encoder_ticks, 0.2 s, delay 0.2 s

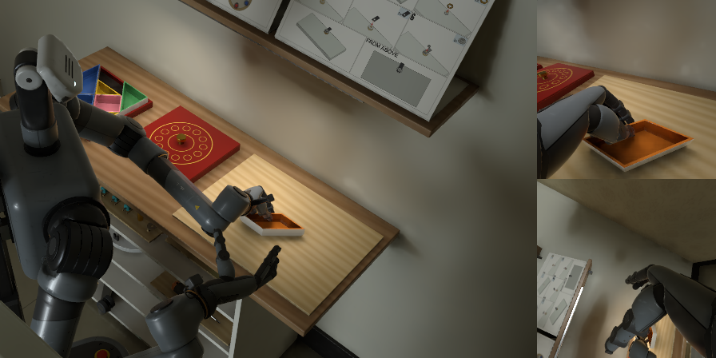R joints -30 18 54 140 -77 62 -113, 354 -317 406, 53 84 13, 82 -48 -31, 96, tips 17 -13 122, 29 106 123, 6 107 125, -18 107 121. L joints 44 21 -69 86 1 -94 152, 619 27 39, 51 -20 -84, -36 -93 1, 1, tips 17 -38 124, 24 -55 125, 6 -55 126, -13 -40 67. Torso joints 660. Base. Camera -78 -1035 1399, 39 61 -69, 89 -44 12
1710,2248,2661,3641,1172,2752,758,96,17,-13,122,29,106,123,6,107,125,-18,107,121,2544,2284,1261,3029,2065,975,3774,1,17,-38,124,24,-55,125,6,-55,126,-13,-40,67,660,0,0,2048

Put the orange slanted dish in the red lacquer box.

1711,2249,2662,3641,1172,2752,759,96,17,-13,122,29,106,124,6,107,125,-18,107,121,2565,2314,1278,3093,2088,947,3741,0,22,-72,106,22,-35,116,6,-41,116,-13,-40,61,660,0,0,2048
